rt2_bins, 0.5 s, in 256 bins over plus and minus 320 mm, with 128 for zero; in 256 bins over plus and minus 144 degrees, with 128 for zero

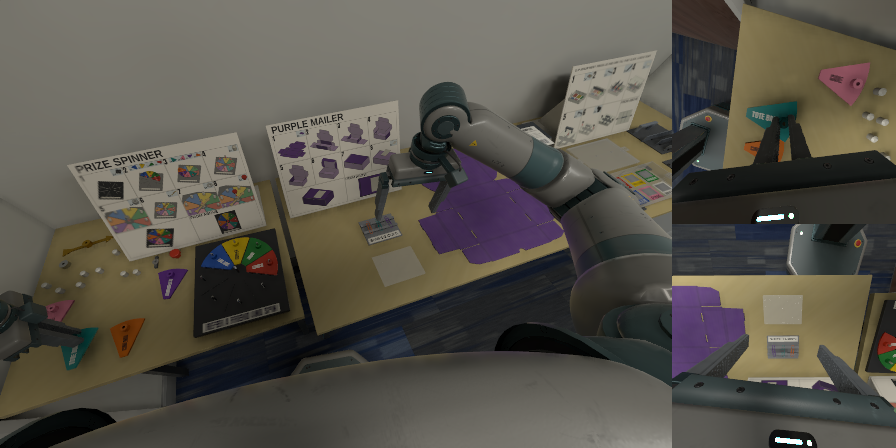R 463 -241 1019, 0 0 -100, 0 100 0, 128. L 342 602 847, 0 0 -100, 85 52 0, 16. Base. Camera 124 -10 1518, 55 -9 -83, -17 -99 0

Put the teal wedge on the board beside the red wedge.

0 128 128 128 128 128 128 0 128 126 134 128 128 128 255 128 128 128
